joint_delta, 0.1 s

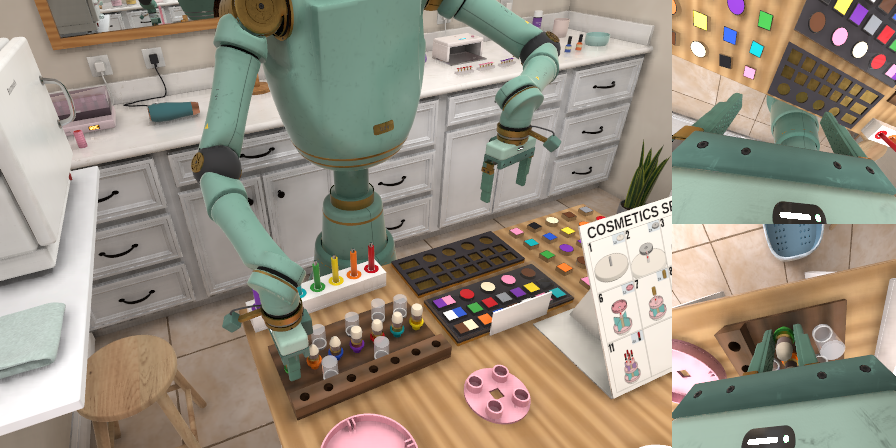R joints 19 33 -14 66 64 -95 -53, 416 -436 33, 0 -1 -100, -98 18 0, 27. L joints 52 39 -75 108 92 -107 100, 377 162 171, -1 0 -100, 0 -100 0, 110. Torso joints 482. Base. Camera 951 -650 713, -71 44 -55, 56 83 -6

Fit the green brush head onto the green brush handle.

R483517517570536434551474 L500500500501500500501500 B500500500
